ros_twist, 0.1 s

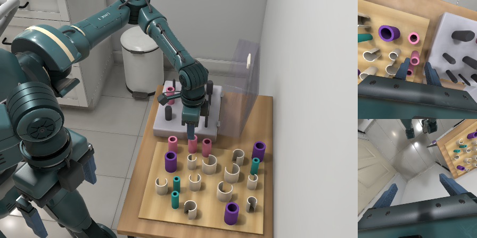R 404 -103 442, 0 0 -100, 0 100 0, 110. L 345 422 96, -1 1 -100, -38 92 1, 40. Base. Camera 765 -342 1040, -36 59 -72, 86 52 0

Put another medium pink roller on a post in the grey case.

right_twist: {linear: {x: 0.000, y: 0.000, z: 0.000}, angular: {x: 0.00, y: 0.00, z: 0.00}}
right_gripper: {position: 0.110}
left_twist: {linear: {x: 0.008, y: -0.011, z: -0.016}, angular: {x: 0.00, y: 0.00, z: 0.00}}
left_gripper: {position: 0.040}
cmd_vel: {linear: {x: 0.000, y: 0.000}, angular: {z: 0.00}}
